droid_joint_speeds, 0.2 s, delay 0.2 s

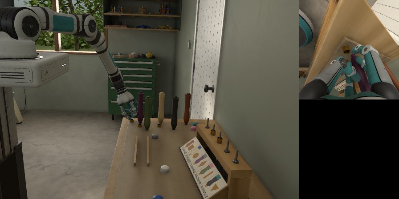R joints -67 83 56 -37 45 114, 416 564 900, 40 -14 -91, 85 -30 42, 39, tips 0 28 101, 23 -8 147, 16 22 146, -16 22 146, -23 -7 147. Torso joints 938. Base. Camera 494 -889 1418, 1 96 -27, 100 -1 3

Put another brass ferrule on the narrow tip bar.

[0.00, 0.06, -0.07, 0.00, 0.01, -0.01, 0.76, 0.000, 0.000, 0.000, 0.000, 0.000, 0.000, 0.000, 0.000, 0.000, 0.000, 0.000, 0.000, 0.000, 0.000, 0.000, 0.000, 0.000, 0.000, 0.00]
